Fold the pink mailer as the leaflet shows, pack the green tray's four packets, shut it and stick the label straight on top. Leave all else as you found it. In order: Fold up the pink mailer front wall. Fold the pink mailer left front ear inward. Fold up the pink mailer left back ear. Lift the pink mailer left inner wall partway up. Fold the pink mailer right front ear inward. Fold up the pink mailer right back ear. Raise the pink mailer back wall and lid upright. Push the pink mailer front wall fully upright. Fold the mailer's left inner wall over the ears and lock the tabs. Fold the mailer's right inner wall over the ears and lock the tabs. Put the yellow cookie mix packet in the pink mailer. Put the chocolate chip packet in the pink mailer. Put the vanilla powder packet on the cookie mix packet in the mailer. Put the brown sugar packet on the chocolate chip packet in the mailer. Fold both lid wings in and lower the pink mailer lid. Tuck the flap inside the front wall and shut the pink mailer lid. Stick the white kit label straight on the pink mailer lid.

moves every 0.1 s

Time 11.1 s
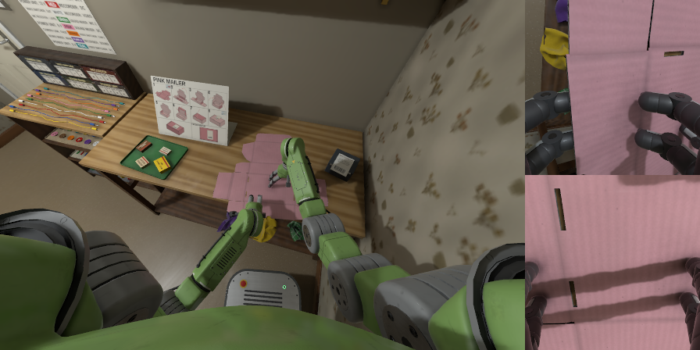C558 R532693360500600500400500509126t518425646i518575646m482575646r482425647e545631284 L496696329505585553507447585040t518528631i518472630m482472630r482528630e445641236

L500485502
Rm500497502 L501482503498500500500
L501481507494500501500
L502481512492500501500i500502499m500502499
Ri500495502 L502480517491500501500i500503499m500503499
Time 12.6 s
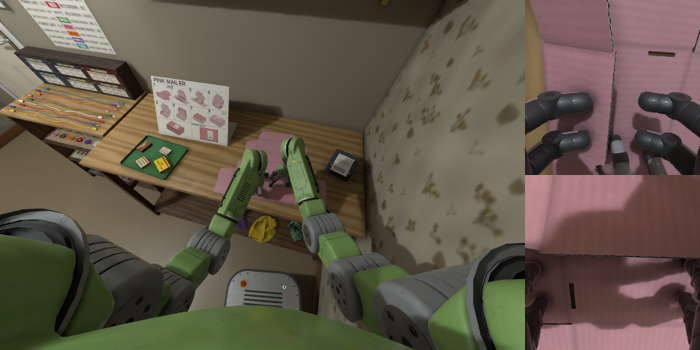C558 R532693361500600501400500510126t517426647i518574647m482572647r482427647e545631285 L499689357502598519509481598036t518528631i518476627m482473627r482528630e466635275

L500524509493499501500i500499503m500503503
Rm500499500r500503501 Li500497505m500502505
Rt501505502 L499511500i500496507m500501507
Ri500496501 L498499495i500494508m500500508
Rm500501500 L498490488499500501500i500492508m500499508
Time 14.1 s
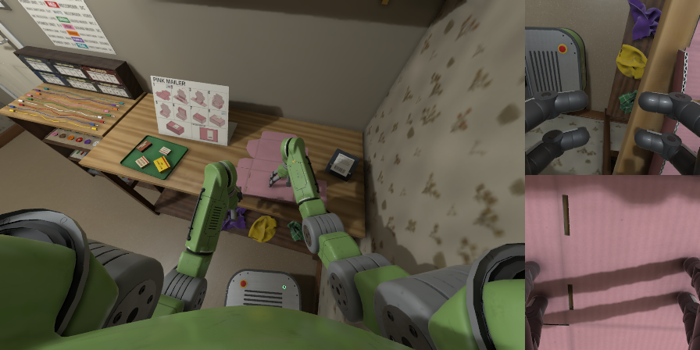C558 R532693360500600501400500509126t519426647i518573647m482573647r482426647e545631284 L473675320501600503509497600040t518528631i518472630m482472631r482528630e455632248

Rm500503499 L473524472497500501500
R500509497 L483539482
Rt500503501i500498501 L493550494
L498542500
L500521501
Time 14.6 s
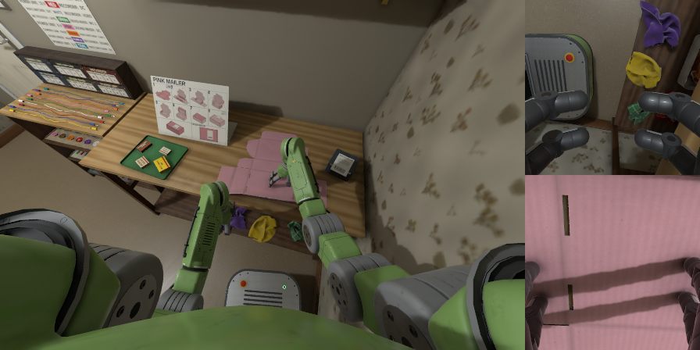C558 R532693360500600501400500509126t518426646i518573647m482574647r482426647e545631284 L466694314500600500509500600040t518528631i518472630m482472631r482528630e453637239

Rm500503499
hold
hold
Ri500499501m500502499 L500501500
Rm500501499 L500501503
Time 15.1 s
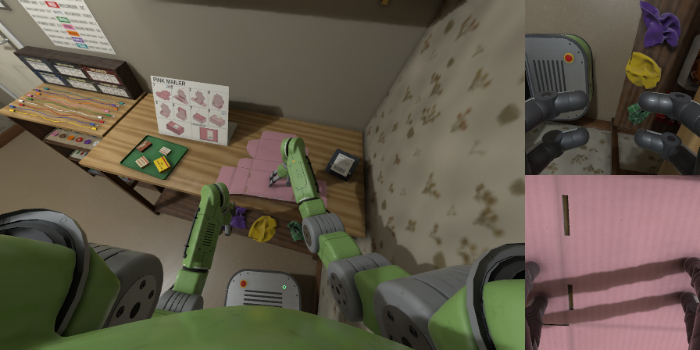C558 R532693360500600501400500509126t518426646i518574647m482575646r482426647e545631284 L466695314500600500509500600040t518528631i518472630m482472631r482528630e453637238

Rr500502501 L499500517500502500500
Ri500499500m500500499r500501500 L498500533500505500500
L498500541500506500500
L499499542500505500500
L507498540500503500500
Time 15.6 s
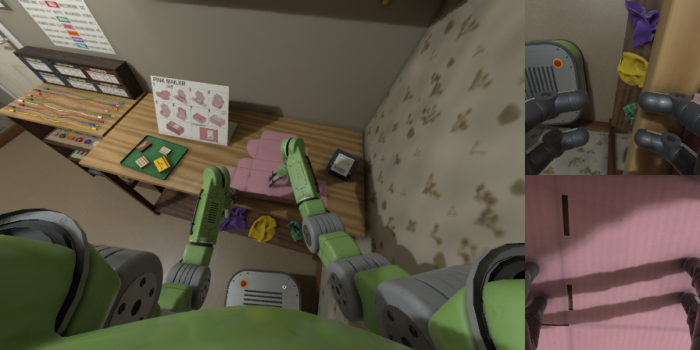C558 R532693360500600500400500509126t519426646i518574647m482575645r482426646e545631284 L466695330500600500516500599040t518528631i518472630m482472631r482528630e456638254

Rt500503502m500499501r500502501 L517497537
L523495533
L527494528501501500500
Rm500499501 L531494520r500503501
Rt500505502 L532494511r500504501
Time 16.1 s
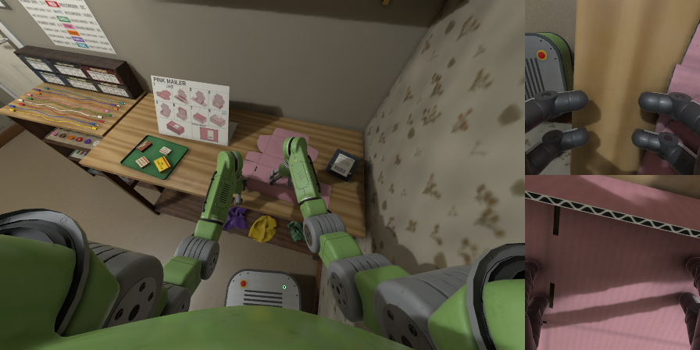C558 R532692361498600502401497510126t519425647i518575646m482574646r482426647e546631284 L478692346501600501516499599040t518528631i518472630m482472631r482525631e460636270

Rr500502501 L530496500r500505501
Ri500497502 L528499491r500505500
Rt499504501 L523503486r500505500
L516504486r500505500
L509505485
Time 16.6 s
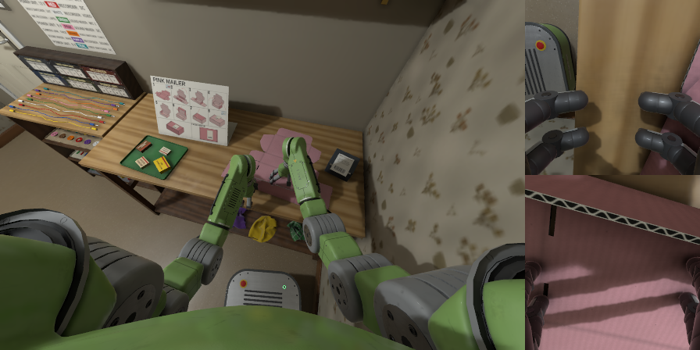C558 R532692361498600502401498510126t518426647i518575646m482574647r482427647e546631284 L488692340501600502517498599040t518528631i518472630m482472631r482529631e462636268

Ri500496501 L505504487
Rt500503501 L503502491
Rt500503501i500496501r500501500 L501500498
Rr500501500 L496499512r500501500
Rr500501500 L488498524
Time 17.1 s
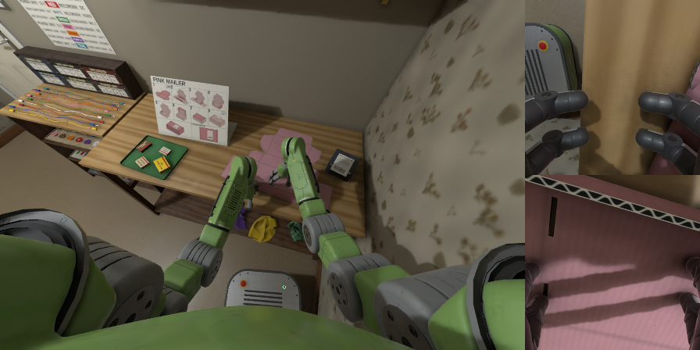C558 R532692361499600502401499510126t518426647i518575646m482575646r482427647e545631284 L488693341501600501518499598040t518528631i518472630m482472631r482529631e461637267

Rr500499500 L473497525r500501500
Ri500495502 L463493519r500501499
Rt501502500 L471475511
L486459506499496501500
Rt501503501i500496502 L497463514498484500500
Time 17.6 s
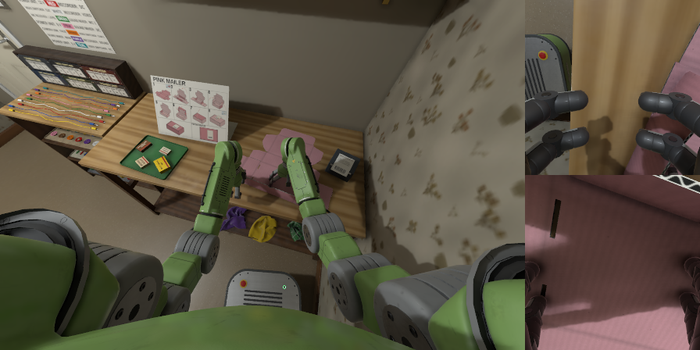C558 R532693360500600501400500509126t518426646i518574646m482575646r482425646e546631284 L476681348501600501514499599040t518528631i518472630m482472631r482529630e461633273

Rm500499500 L500478526497472499500
L501492533497466499500r500499501
Rr500502501 L500501535498464499500
Rm500498501 L500505535498463499500
L501505534498463499500r500499500
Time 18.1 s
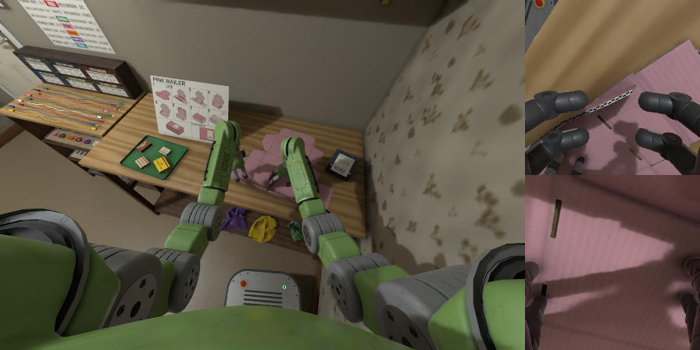C558 R532693360500600501400500509126t518426646i518574647m482575646r482425647e545631284 L476679366504600496452505588040t518528631i518472630m482472631r482529631e462627291

Rr500502500 L501505534499464498500
L501505535499464498500
Rt501503502m500498501 L501505535499463498500
L501506534499463499500
L501513531500466499500
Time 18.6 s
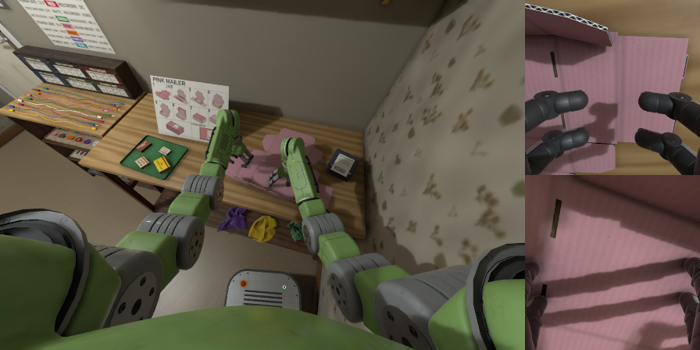C558 R532693360500600501400500509126t518426647i518574647m482574647r482426646e545631283 L477683385508600496408509539040t518528631i518472630m482472631r482528631e462617309

L502521528500471499500
Rm500498501 L503529517500482499500
Ri500496501 L503530506501492499500
Rr500501501 L502521500
Rm500497501 L501508499502500500500
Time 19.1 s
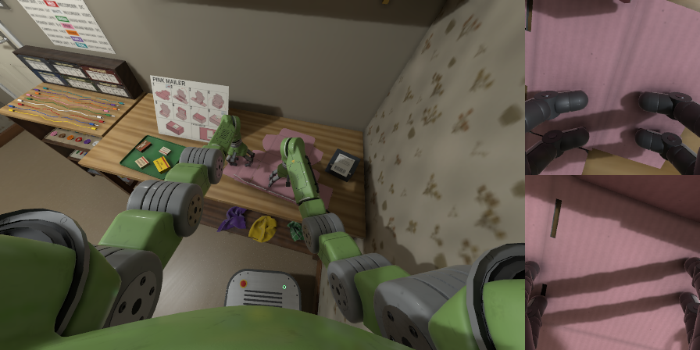C558 R532693360500600501400500509126t519426647i518574646m482574647r482426646e545631283 L478695391510599497402511517040t518528631i518472630m482472631r482528631e463603321

hold
Rr500502501
Rt500503501
hold
Rt500502501i500497502 L501499500e501484508
L502499499500501500500e502475512
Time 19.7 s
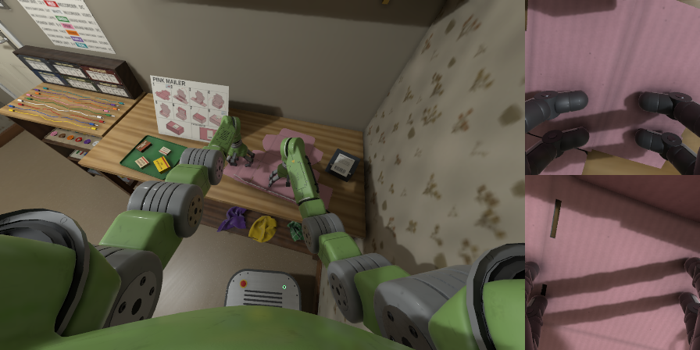C558 R532692360500600501400500509126t518426647i518574646m482574647r482426647e545631283 L478695391510599498402510517040t518528631i518472630m482472631r482528631e464602322

hold
Rt501502500
Ri500497501
hold
hold
hold
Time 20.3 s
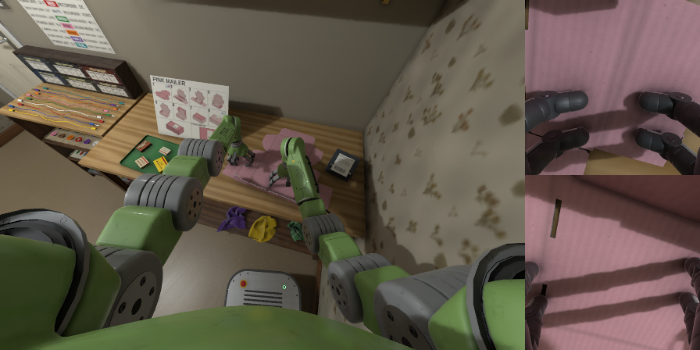C558 R532692360500600501400500509126t519426646i518574647m482574647r482426647e545631283 L478695391510599498402510518040t518528631i518472630m482472631r482528631e464597324

R502502495i500497501 L500492498e498532483
R502495495 L500485495e497547472
R501488496t500502501 L499482490e497536476
R500481497t500500501i500499500m500499500r500501500 L499478489e498520485
R500475498t499499500i500502499m500501499r500499499 L499470483e498519483
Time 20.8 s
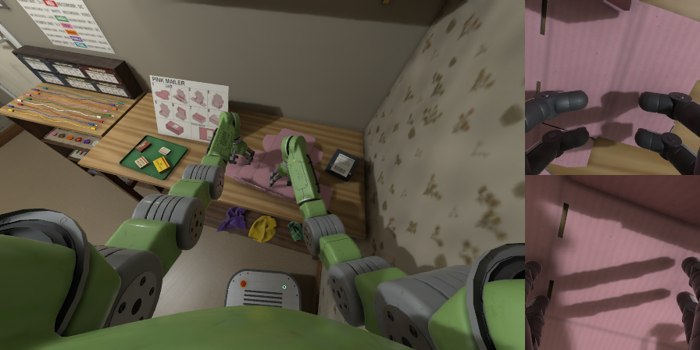C558 R532688358500600500400500509126t519428647i518571648m482572647r482428647e545630282 L478688389510599498402510518040t518528631i518472630m482472631r482528631e462614313

R499469498m500502499 L498462476500501500500
R495464495499499500500 L497460469500504500500
R492465492r500499500 L495466463500509501500
R495477494 L494479455500518501500
R498492497 L493491449500526501500
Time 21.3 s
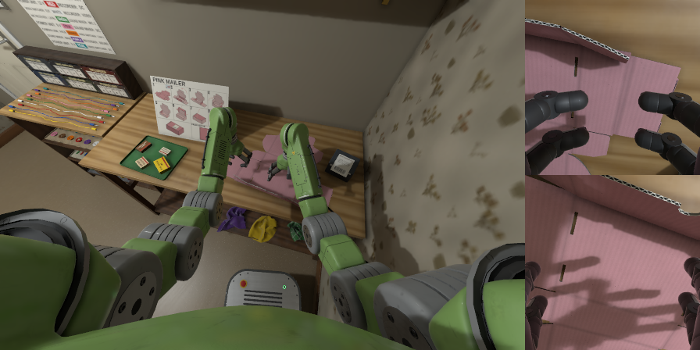C558 R530673357500600500400500508126t518427647i518573647m482573647r482426646e544627282 L476671372510600500406509532040t518528631i518472630m482472631r482528631e461628298

L492499447500530502500
R500500499 L492501447500532503500
L492502446500533503500
L492502446500533502500
L491502446500532502500
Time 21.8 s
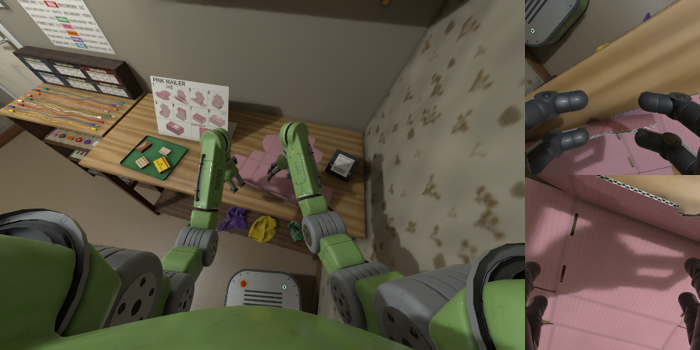C558 R529673356500600499400500508126t518427647i518573647m482573647r482426647e544626283 L471671344505600499438504578040t518528631i518472630m482472631r482528631e458635273

L491502446501532502500
L491502447501533502500
L491502447501533502500
L492502446501533502500
L493502451501529502500
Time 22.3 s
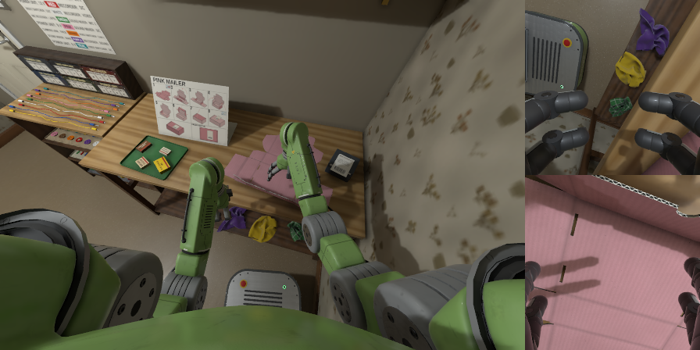C558 R530673357500600499400500508126t518427647i518573647m482573647r482426647e544626283 L466672317502600501492499600040t518528631i518472630m482472631r482528631e454635244

L496502470500518502500
L498501489
L500501498
hold
B501501499
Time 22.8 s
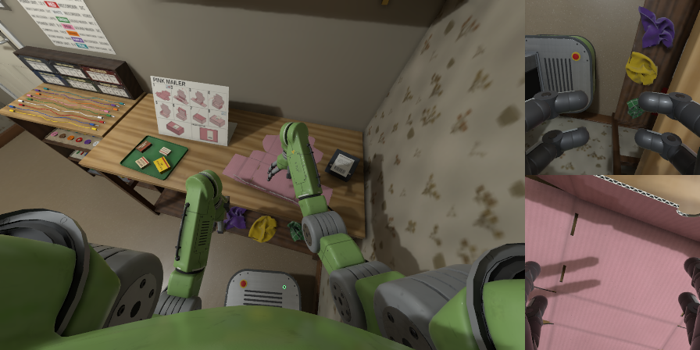C558 R530673357500600499400500508126t518427647i518573647m482573647r482426647e544626283 L464672309500600501508499600040t518528631i518472630m482472631r482528631e453634237

B504508490
B509521473
B514534456
L495501502 B519544443
B522550436
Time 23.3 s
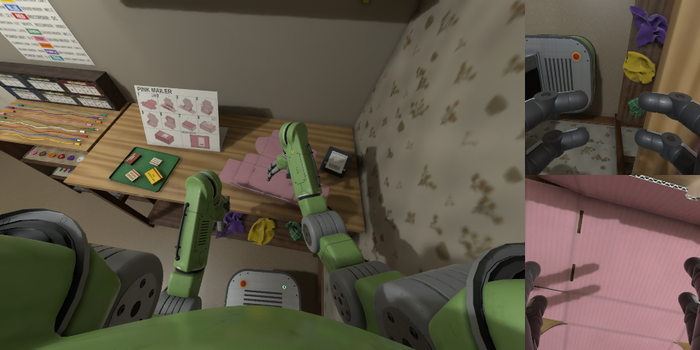C558 R528673358499600500400499508126t518427647i518573647m482573647r482426647e542626285 L463672310500600501508499600040t518528631i518472630m482472631r482528631e451634238

B523552434
B522550437
R503500499500500500500 B519543444
R504499498 B514532457
B508519475
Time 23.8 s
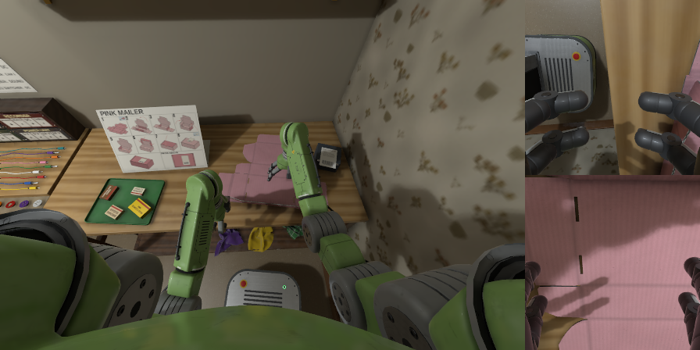C558 R531673356500600499400500508126t518427647i518573647m482573647r482426647e547626282 L466673309500600500508500600040t518528631i518472630m482472631r482528631e455634236

hold
hold
hold
hold
hold
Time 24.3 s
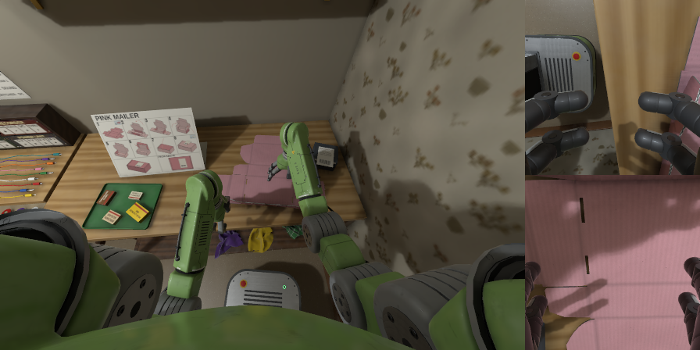C558 R529673357500600500400500508126t518427647i518573647m482573647r482426647e543626284 L464672310500600501508499600040t518528631i518472630m482472631r482528631e452634237

hold
hold
hold
hold
R502519499 L502521499
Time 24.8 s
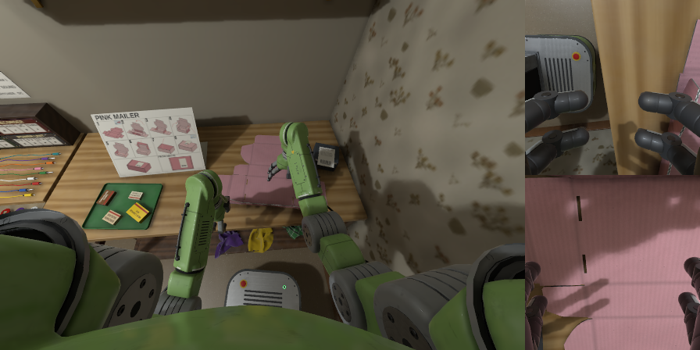C558 R530673357500600499400500508126t518427647i518573647m482573647r482426647e544626283 L464672309500600501508499600040t518528631i518472630m482472631r482528631e453634237

R501539500e501517497 L502544500
R500543501501500500500 L502554502e499517495
R500537500 L501550501500500500500
R500525500 L501530499
R501520497 L501511498
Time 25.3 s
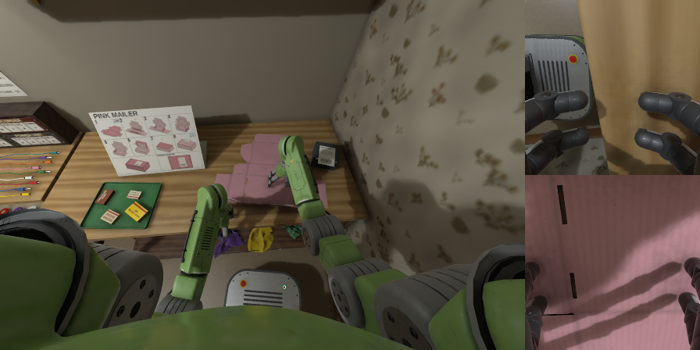C558 R530689357500600499400500508126t518427647i518573647m482573647r482426647e545630281 L465693310500600499508501600040t518528631i518472630m482472631r482528631e453639234

R501515498
R501515498
R501516498
hold
R502517497m500501500
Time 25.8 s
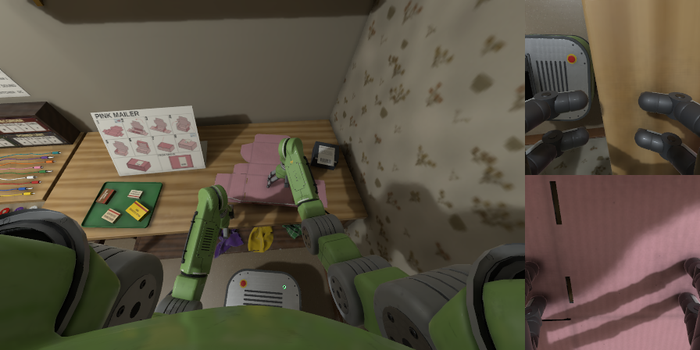C558 R530691360500600501400500508126t518425646i518573646m482573647r482425646e545631285 L465693311500600501508499600040t518528631i518472630m482472631r482528631e453639236

Ri500501500
Rr500502501
hold
Rt500502501 L502500512
Rr500502501 L504501530
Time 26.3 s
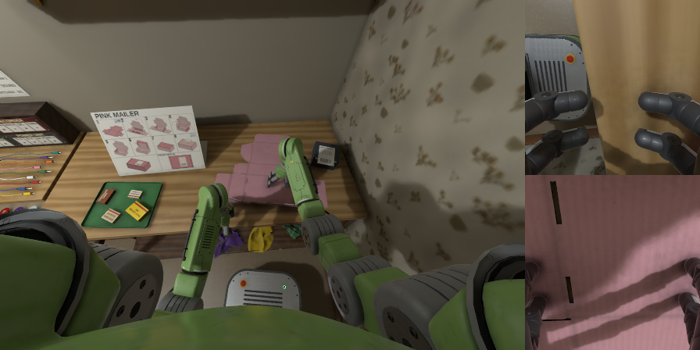C558 R530691360500600501400500508126t519425646i518574646m482574647r482425646e545631284 L466693314500600501508499600040t518528631i518472630m482472631r482528631e453639238

Rm500501500 L508500541
Rr500502501 L513498543
Rr500503501 L518497540
Ri500501501 L522495535
Rt500503501 L525494527
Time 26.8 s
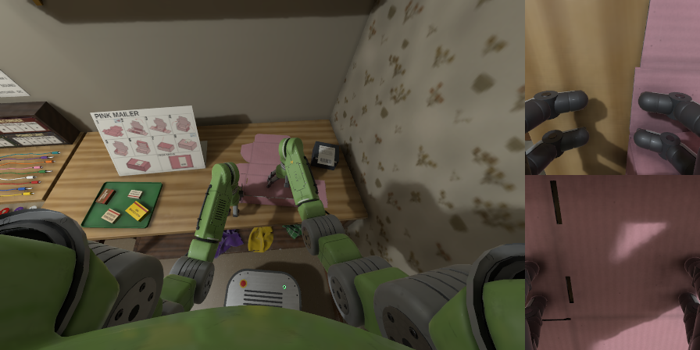C558 R530691359500600501400500508126t519425646i518574647m482574647r482425646e545631284 L474691333500600500508500600040t518528631i518472630m482472631r482527631e457640258

L526494519r500501500
R501517497t499503501r500503501 L526497509
L525499499r500501500
Ri500500499 L521501491r500501500
Rt499503502m500501499 L516503488
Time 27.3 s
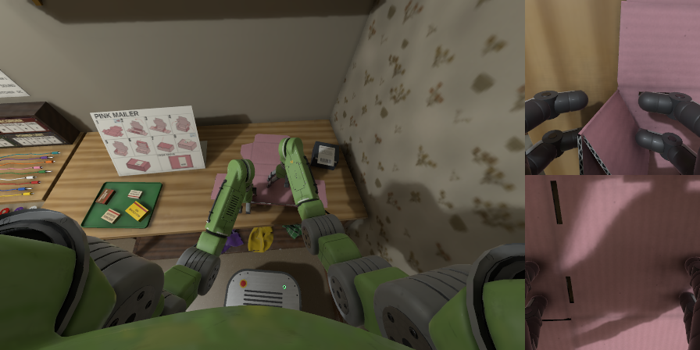C558 R530691359500600501400500508126t519425646i518574647m482574647r482426646e545631284 L486690334499600501508499600040t518528631i518472630m482472631r482529631e460639263

L511504487
L507504488
L504503491r500499500
Rr500504502
Rt499504501 L498501507r500496500
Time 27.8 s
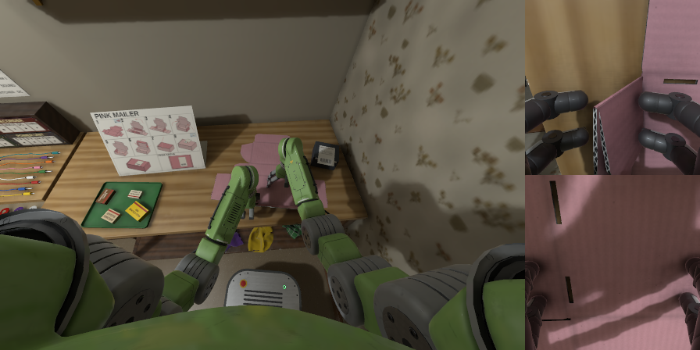C558 R530691359500600501400500508126t519425647i518574646m482574646r482425646e545631284 L489691329500600501508499600040t518528631i518472630m482472631r482531631e459640259

Rm500501500 L491501520r500495499
L479499525
Rt499504502i500499501 L465498519
L466486511
L480465505r500501501
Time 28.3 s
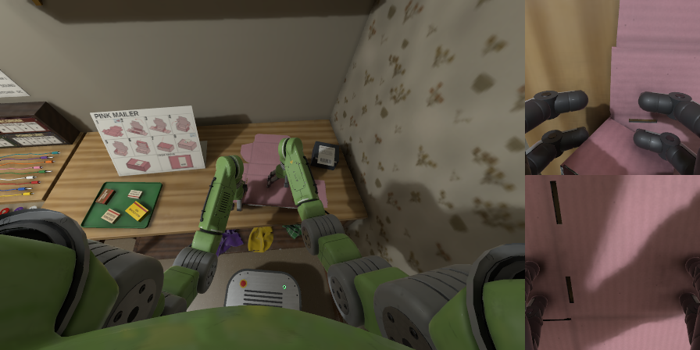C558 R530691359500600501400500508126t518425647i518575646m482574646r482426647e545631284 L476687337500600500508500600040t518528631i518472630m482471631r482527630e459638264

Rt499505502 L492458511499492500500r500501500
Ri500499501 L497470524498478499500m500501499
L498487534498468499500
Ri500498501 L498499537497465499500
Rm500500501 L498505537497464499500
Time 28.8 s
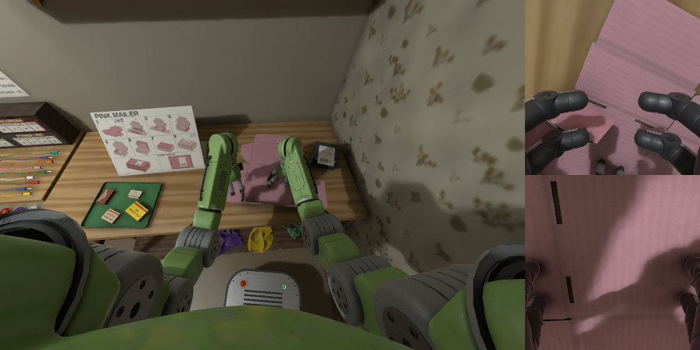C558 R530691359500600501400500508126t518426647i518575647m482574646r482426647e544631284 L474676350503600497462503592040t518528631i518472630m482472630r482528630e460633277

Rr500504501 L498506538498464498500
L498506537499464498500
L498506537499463498500
L498506537499463499500
Rr500504502 L498507537499464499500
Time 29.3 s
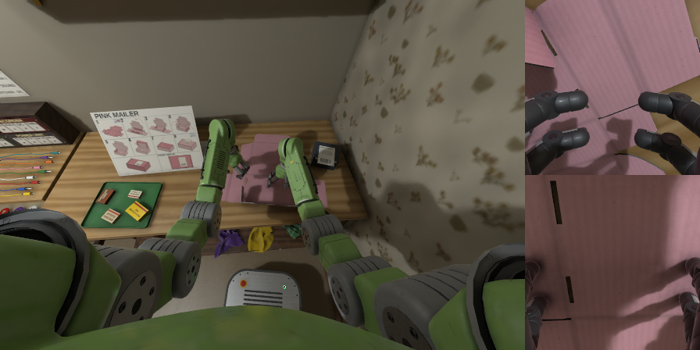C558 R530691359500600501400500508126t518425647i518575647m482574647r482426646e545631284 L473679369507600497412508548040t518528631i518472630m482472630r482528630e460629295

Ri500497501 L498511535499465498500
Rm500500499 L499517533499468498500
Rt499506501 L500525525500476499500
L502532513501488499500
Ri500497501 L502529504
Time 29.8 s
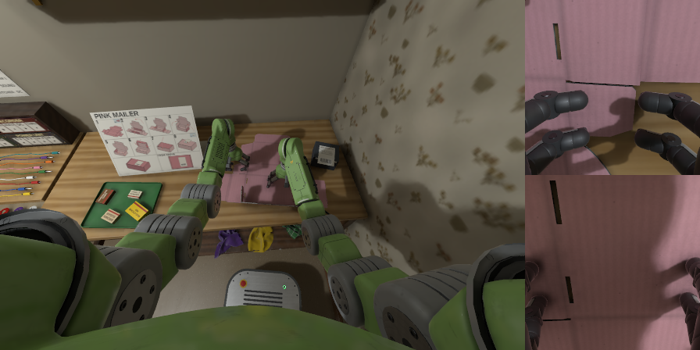C558 R530691359500600501400500508126t518425646i518575646m482574646r482425647e545631284 L473691381510599498401511508040t518528631i518472630m482472630r482528630e460623306

Rr500505502 L502515501502499500500
L501505501
Rt499507503
Ri500496502
Rm500499501
Rt499507503
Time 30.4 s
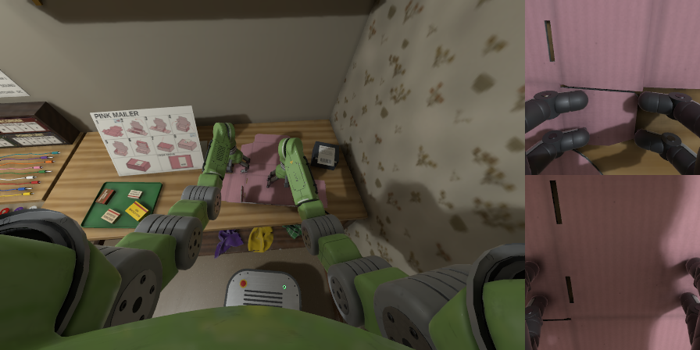C558 R530691359500600501400500508126t518425646i518575646m482575646r482426647e545631284 L473693381510599500401510508040t518528631i518472630m482472630r482528630e460624305

hold
Ri500495502r500506502 L500502501
hold
hold
hold
Rt499508503 L501505503499500499500
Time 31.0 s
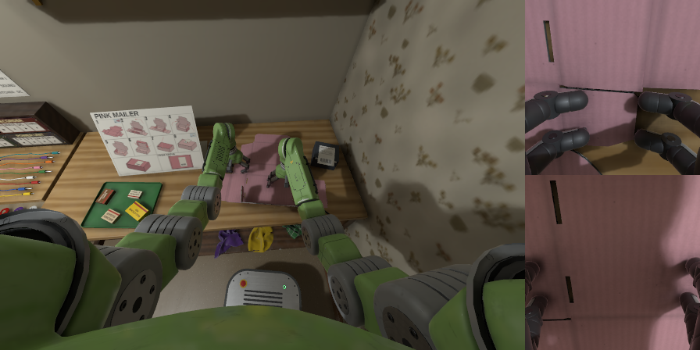C558 R530691359500600501400500508126t518425646i518575646m482574646r482426647e545631284 L473693381510599500401510508040t518528631i518472630m482472630r482528630e460625305

L503508504499500498500
Rm500498501 L507507504499500498500
Ri500494503 L511504501
L511503501499501495500
L508502501499501490500t500496500r500497500
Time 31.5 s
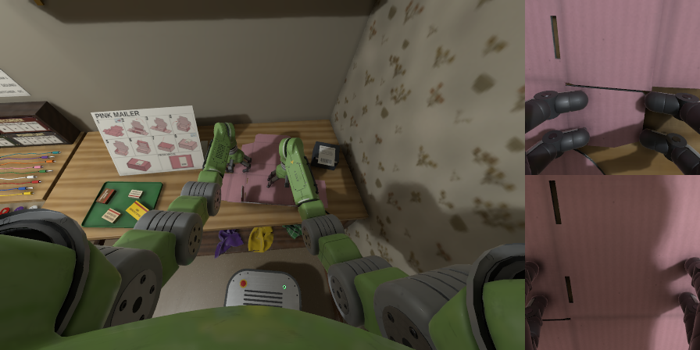C558 R530691360500600501400500508126t518425646i518574647m482574647r482426646e545631284 L475694382516599498402516508045t518533631i518472630m482472630r482532631e460623308

Rm500499500 L506501501499500487500t500495499i500506498m500506498r500492498
L506500500499500488500
Rt499509504i500495502 L507499500499501491500r500492498
Rt499510504 L508498500i500502500m500502500
L509497500499500498500
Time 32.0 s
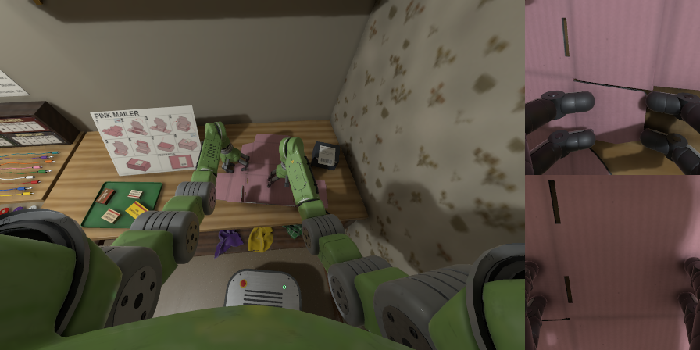C558 R530691359500600501400500508126t519425647i518573647m482573647r482425646e546631284 L476692382529596498405529508040t519534631i518478629m482478629r482533631e457622308

L509495499t500494499
Ri500496501 L511492499
Rt499511503r500507502 L512490499
Rm500501500 L514489498
L517488498
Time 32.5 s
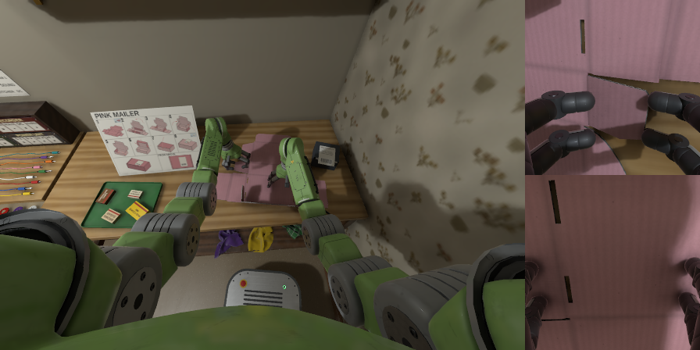C558 R531691359500600501400500509126t519425646i518574646m482574646r482426646e546631284 L478686382528596498404528507042t519536631i518478629m482478629r482534631e458623307

Rr500507503 L520488498
Rt498512503 L523490497
L525493497
Rt498512504 L527497497
L527502497t500495501r500492500
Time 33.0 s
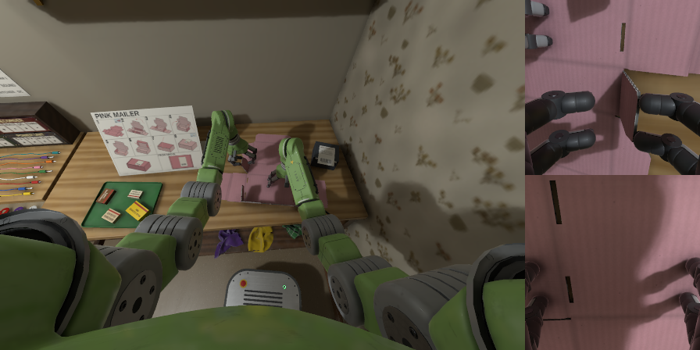C558 R530691360500600501400500509126t518426646i518575646m482574646r482427647e545631284 L486677382528596498404528507033t519527627i518478629m482478629r482525627e461622308

Ri500495503 L525507498t500497502i500502499m500502499r500494501
Rt499511504i500494503 L524512498499501500500t500499503
Rm500499501 L524515498499501501500i500499500m500499500r500502504
Rr500505502 L525514498500500503500t500504502i500493502m500493502r500512507
Ri500493503m500498501 L525512499501500505500r500511504
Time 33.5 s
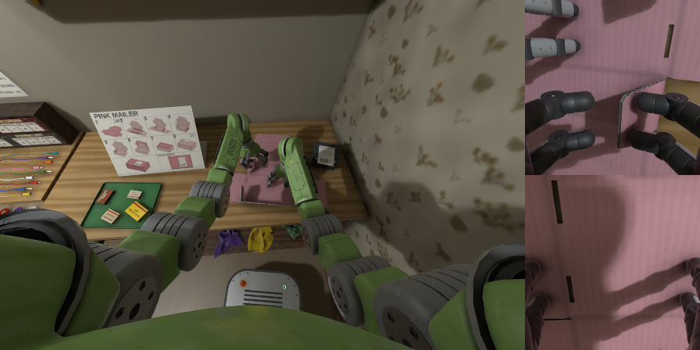C558 R530691359500600501400500509126t518426647i518575646m482575647r482427647e544631284 L498682380525597497403525508034t519526630i518476629m482476629r482525630e466622307

Rt499510503r500505502 L523516499501500507500t500503501r500510504
Rr500504502 L521519500501500509500r500506502
Rt499510503 L517522500501500508500r500500499
Ri500493502 L512522500501500507500r500497499
Rt499510503 L506514500r500496498
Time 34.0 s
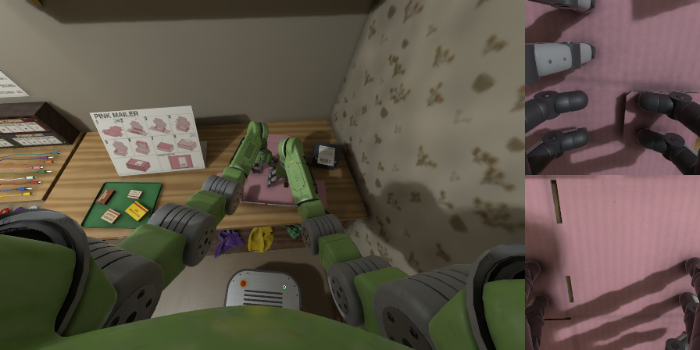C558 R530691359500600501400500509126t518426647i518575647m482574647r482426647e544631284 L507692379511599499401511508040t519528631i518473630m482472630r482530630e475619308

Ri500493502 L501503501500500501500r500497499
Rm500498500 L494492501r500497500
Rr500505501 L487480502
L478474503
Ri500492503 L470475502
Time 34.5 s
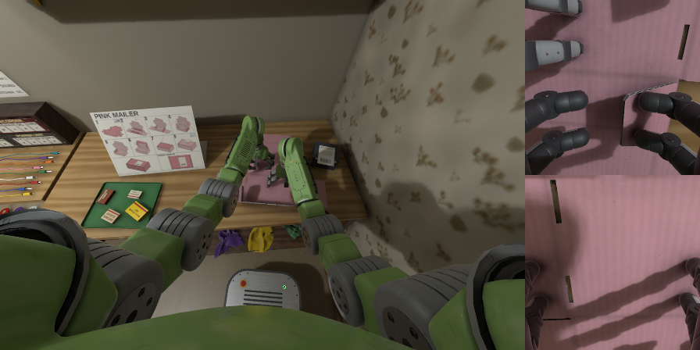C558 R530691359500600501400500509126t519426646i518575646m482574646r482426646e544631284 L500683380511599499401511508040t519528631i518472630m482472630r482527630e472620307

L465471500r500501500
Rm500498501 L463468495
Rr500504502 L460478485
L456492476
L454501471
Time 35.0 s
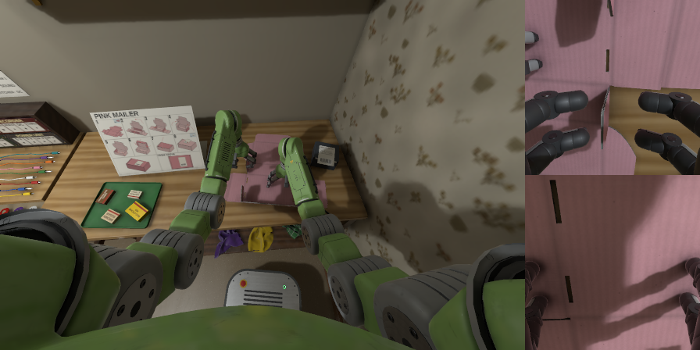C558 R530691359500600501400500509126t519426646i518574646m482574646r482426647e544631284 L479673372511599500401511508040t519528631i518472630m482472630r482528630e463626300

L455505471
Ri500492504m500498502 L455513476
L455521482
Rt499510504 L457529489
Rm500498501 L462534495
